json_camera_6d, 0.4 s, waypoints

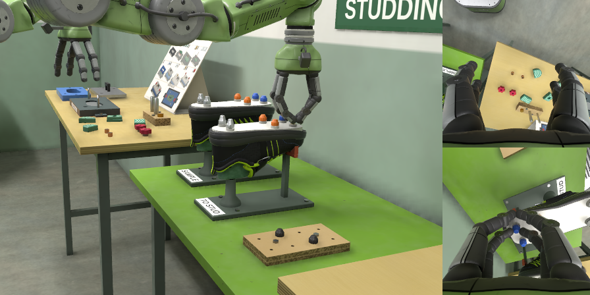R 154 -66 1073, -2 97 25, -100 0 -6, 0, tips 18 -7 146, 18 6 146, -18 12 146, -18 -13 146. L -395 -200 1394, -2 97 24, -69 -19 70, 126, tips 18 74 147, 18 -74 147, -18 -74 147, -18 74 147. Base. Camera 1159, 2 -97 -24
{"right": {"position": [0.154, -0.066, 1.073], "rotation": [0.055, 0.247, -0.968, -0.998, -0.004, -0.058], "gripper": 0.000, "thumb": [0.018, -0.007, 0.146], "index": [0.018, 0.006, 0.146], "middle": [-0.018, 0.012, 0.146], "ring": [-0.018, -0.013, 0.146]}, "left": {"position": [-0.395, -0.200, 1.394], "rotation": [-0.724, 0.151, -0.673, -0.690, -0.189, 0.699], "gripper": 0.126, "thumb": [0.018, 0.074, 0.147], "index": [0.018, -0.074, 0.147], "middle": [-0.018, -0.074, 0.147], "ring": [-0.018, 0.074, 0.147]}, "base": [0.000, 0.000, 0.000]}

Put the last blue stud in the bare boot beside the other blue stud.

{"right": {"position": [0.154, -0.063, 1.072], "rotation": [0.056, 0.242, -0.969, -0.998, -0.008, -0.059], "gripper": 0.034, "thumb": [0.018, -0.034, 0.151], "index": [0.018, 0.023, 0.150], "middle": [-0.018, 0.019, 0.145], "ring": [-0.018, -0.020, 0.145]}, "left": {"position": [-0.395, -0.200, 1.394], "rotation": [-0.724, 0.151, -0.673, -0.690, -0.190, 0.699], "gripper": 0.126, "thumb": [0.018, 0.074, 0.147], "index": [0.018, -0.074, 0.147], "middle": [-0.018, -0.074, 0.147], "ring": [-0.018, 0.074, 0.147]}, "base": [0.000, 0.000, -0.001]}
